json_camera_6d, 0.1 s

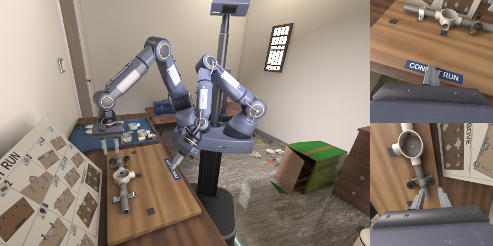R -319 120 722, -4 93 36, -95 8 -30, 35. L -52 189 728, -59 80 -10, -58 -33 75, 0. Base. Camera 478, 4 -93 -36
{"right": {"position": [-0.319, 0.120, 0.722], "rotation": [0.305, 0.357, -0.883, -0.951, 0.076, -0.298], "gripper": 0.035}, "left": {"position": [-0.052, 0.189, 0.728], "rotation": [-0.567, -0.499, -0.655, -0.577, -0.327, 0.748], "gripper": 0.000}, "base": [0.000, 0.000, 0.000]}

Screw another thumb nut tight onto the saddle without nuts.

{"right": {"position": [-0.335, 0.102, 0.755], "rotation": [0.546, 0.325, -0.772, -0.837, 0.169, -0.521], "gripper": 0.036}, "left": {"position": [-0.045, 0.204, 0.737], "rotation": [-0.598, -0.458, -0.658, -0.579, -0.321, 0.750], "gripper": 0.000}, "base": [0.000, 0.000, 0.000]}
